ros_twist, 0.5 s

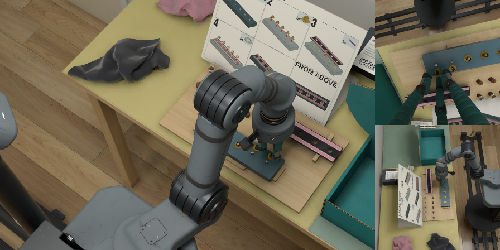R 471 -68 909, 1 -1 -100, -50 86 -1, 24. Camera -179 -441 2362, 35 36 -86, 60 -79 -8

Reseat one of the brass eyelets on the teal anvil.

twist: {linear: {x: -0.001, y: 0.000, z: -0.015}, angular: {x: 0.00, y: 0.00, z: 0.00}}
gripper: {position: 0.007}
